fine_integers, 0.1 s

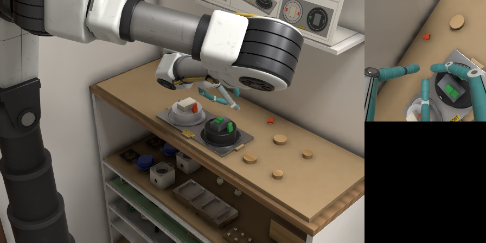R 511 -206 979, 63 6 -78, -77 -9 -63, 24, tips 0 -19 199, 15 9 199, -16 9 200. Base. Camera -375 -1000 1688, 56 63 -55, 74 -67 -2
51098,-20633,97870,-19174,17136,-6132,2368,0,-1853,19927,1549,884,19908,-1586,923,19985,0,0,0

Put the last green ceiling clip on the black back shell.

49170,-20557,97550,-17250,15339,-7925,2405,0,-1819,19937,1579,897,19918,-1606,936,19995,-9,0,-1
